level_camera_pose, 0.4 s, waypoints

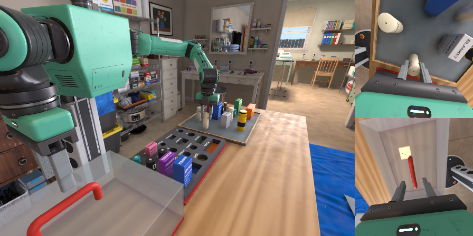R -203 199 225, 0 100 0, -85 0 53, 46. L 146 341 822, 0 100 0, 92 0 -40, 29. Camera 608, 0 39 92, 100 1 0
R449550306500600500415500553046 L537585456500600500592500460029

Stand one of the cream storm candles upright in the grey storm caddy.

L532577445500600500591500458025
